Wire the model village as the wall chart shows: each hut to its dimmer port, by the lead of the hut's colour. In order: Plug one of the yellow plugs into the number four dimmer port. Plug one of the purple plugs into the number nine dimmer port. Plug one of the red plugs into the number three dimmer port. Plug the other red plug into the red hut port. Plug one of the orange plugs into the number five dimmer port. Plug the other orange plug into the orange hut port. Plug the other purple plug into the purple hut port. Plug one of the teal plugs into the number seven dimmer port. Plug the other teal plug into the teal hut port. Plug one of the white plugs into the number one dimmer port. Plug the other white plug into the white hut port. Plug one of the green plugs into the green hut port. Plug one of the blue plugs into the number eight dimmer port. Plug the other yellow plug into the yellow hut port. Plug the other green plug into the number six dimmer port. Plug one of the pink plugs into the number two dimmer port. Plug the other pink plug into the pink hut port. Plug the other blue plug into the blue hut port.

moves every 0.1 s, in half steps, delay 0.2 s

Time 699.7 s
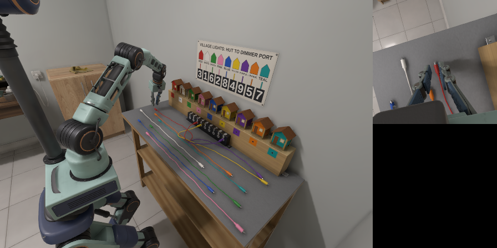C531 R447631536479594527580500560021e444535437

R504518494502498500500
R506536490500494500500
R508540490500494500500
R506536494500496500500
R502530496
R500524498
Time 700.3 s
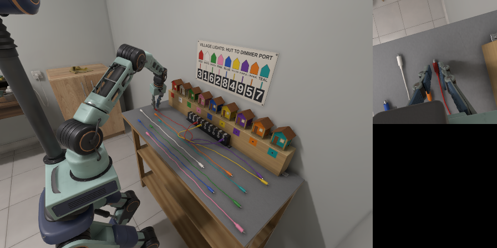C531 R448638534479594527578500562021e446538438

R500512500
hold
R500510498500500500490
R500510498500500500490
R500510500498500500490
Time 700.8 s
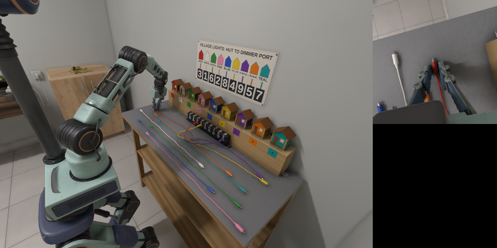C531 R449640534478594527578500563021e447538438

hold
hold
R500510498500500500486
hold
hold
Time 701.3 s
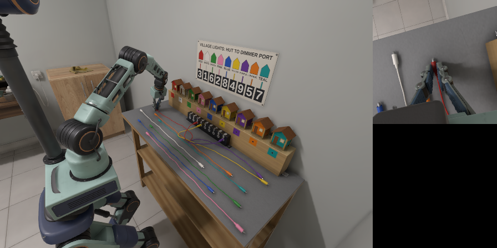C531 R449641534478594527578500563012e447539438

hold
hold
R500492498500506500500
R500476498500512500500
R498462500500522500500
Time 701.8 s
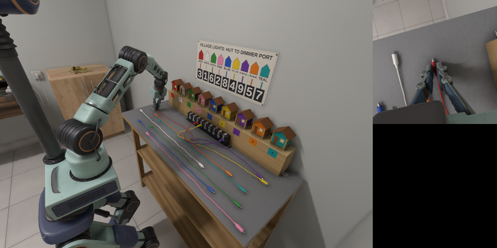C531 R449641534478594527578500562011e447539438

R498464498498532500500
R500466498500536498500
R500464498500536498500
R500464496500536500500
R500466498500536500500
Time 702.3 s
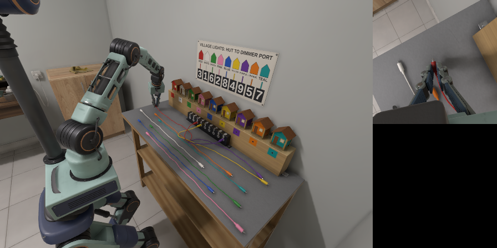C531 R448632533487594532592500540011e441531435

R498468498500536500500
R500468498500534498500
R504466498500536498500
R506468498500536500500
R508470498500536500500
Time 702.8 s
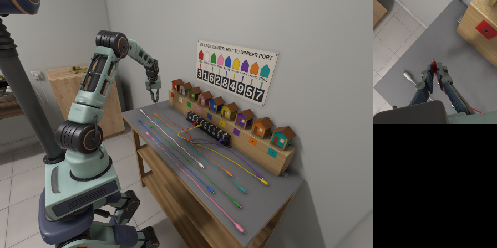C531 R449622532499594534600500503011e430523431

R512472499500536498500
R520478499500536498500
R526486501500536500500
R528494505500536500500
R528498509500534498500
